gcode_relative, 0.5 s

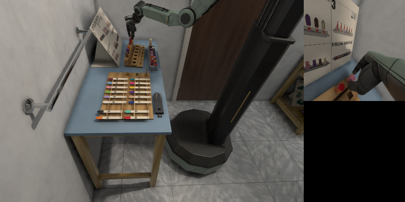R 694 -311 860, 0 0 -100, 62 -78 0, 14, tips 19 33 148, 20 80 150, 8 52 90, -14 48 80. Base. Camera 328 937 1415, 9 -71 -69, -98 -18 6

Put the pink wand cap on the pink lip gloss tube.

G91 G1 X-0.6 Y-0.3 Z-5.4 A0.0 B0.0 C0.0 S9.4
M100 (thumb) -0.1 4.1 0.0
M100 (index) 0.4 -4.2 0.0
